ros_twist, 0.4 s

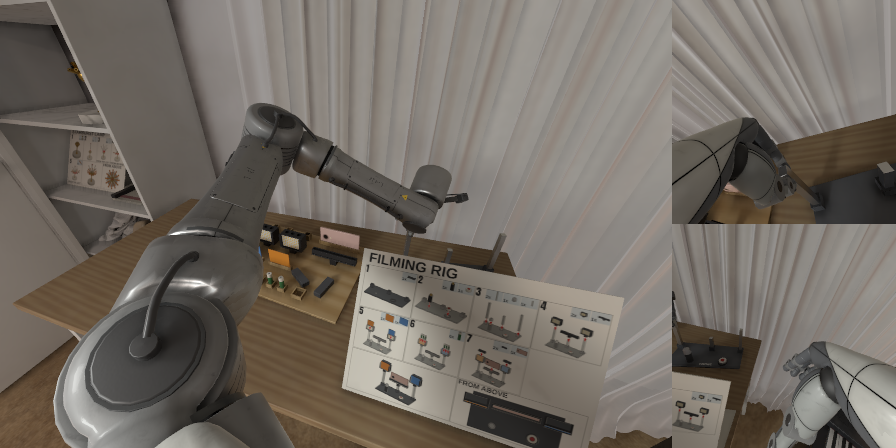R 648 -147 320, -10 28 -95, 98 21 -4, 104, tips 9 -10 133, 25 112 135, 7 113 135, -11 113 131. L 716 375 154, 9 0 -100, -60 -80 -6, 2, tips 16 -37 134, 17 -62 135, 7 -49 67, -11 -47 60. Base. Head 46 33. Camera 122 70 586, 58 61 -55, 72 -69 0

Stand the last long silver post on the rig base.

right_twist: {linear: {x: 0.000, y: 0.000, z: 0.000}, angular: {x: 0.00, y: 0.00, z: 0.00}}
right_gripper: {position: 0.104}
right_thumb: {thumb_x: 0.000, thumb_y: 0.000, thumb_z: 0.000}
right_index: {index_x: 0.000, index_y: 0.000, index_z: 0.000}
right_middle: {middle_x: 0.000, middle_y: 0.000, middle_z: 0.000}
right_ring: {ring_x: 0.000, ring_y: 0.000, ring_z: 0.000}
left_twist: {linear: {x: -0.001, y: 0.000, z: -0.001}, angular: {x: -0.03, y: -0.01, z: -0.08}}
left_gripper: {position: 0.000}
left_thumb: {thumb_x: 0.000, thumb_y: 0.000, thumb_z: 0.000}
left_index: {index_x: 0.000, index_y: 0.000, index_z: 0.000}
left_middle: {middle_x: 0.000, middle_y: 0.000, middle_z: 0.000}
left_ring: {ring_x: 0.000, ring_y: 0.000, ring_z: 0.000}
cmd_vel: {linear: {x: 0.000, y: 0.000}, angular: {z: 0.000}}
head: {pan: 0.00, tilt: 0.00}
